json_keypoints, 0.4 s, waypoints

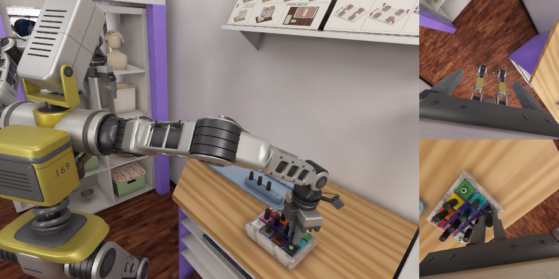R 47 -692 92, 0 0 -100, -93 -36 0, 16. L 390 101 334, 0 0 -100, 0 -100 0, 110. Base. Camera -502 -529 628, 89 16 -43, 20 -98 5
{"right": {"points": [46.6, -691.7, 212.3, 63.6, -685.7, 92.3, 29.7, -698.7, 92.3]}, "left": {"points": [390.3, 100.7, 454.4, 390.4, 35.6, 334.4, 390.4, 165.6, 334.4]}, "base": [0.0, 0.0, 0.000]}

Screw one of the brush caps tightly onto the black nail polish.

{"right": {"points": [46.0, -692.5, 201.2, 60.2, -686.8, 81.3, 32.8, -697.2, 81.2]}, "left": {"points": [390.2, 100.8, 454.4, 390.3, 35.7, 334.5, 390.3, 165.7, 334.3]}}
